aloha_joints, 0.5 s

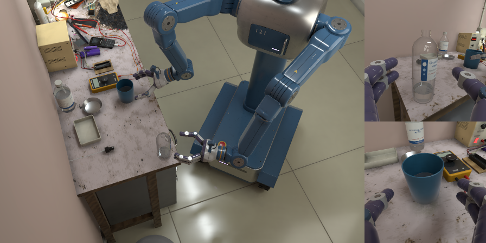R joints 112 26 129 35 87 95, 427 -472 72, 46 -78 -42, -86 -50 0, 100, tips 0 -59 146, 12 58 147, -12 58 147. L joints 88 -18 56 119 -76 -64, 632 -163 108, 25 -97 5, -97 -25 0, 84, tips 0 51 145, 12 -50 146, -12 -50 146. Torso joints 701. Camera 1338 167 1507, -49 -22 -84, -43 90 1
[1.528, -0.313, 0.975, 2.082, -1.328, -1.121, 0.67, 0.000, 0.051, 0.145, 0.012, -0.050, 0.146, -0.012, -0.050, 0.146, 1.950, 0.460, 2.249, 0.617, 1.510, 1.650, 0.79, 0.000, -0.059, 0.146, 0.012, 0.058, 0.147, -0.012, 0.058, 0.147, 0.701]

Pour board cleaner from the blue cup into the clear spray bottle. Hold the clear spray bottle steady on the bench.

[1.425, -0.389, 0.733, 2.114, -1.183, -1.035, 0.61, 0.000, 0.049, 0.145, 0.012, -0.044, 0.146, -0.012, -0.044, 0.146, 1.911, 0.558, 2.093, 0.536, 1.432, 1.549, 0.71, 0.000, -0.053, 0.146, 0.012, 0.050, 0.147, -0.012, 0.051, 0.147, 0.701]
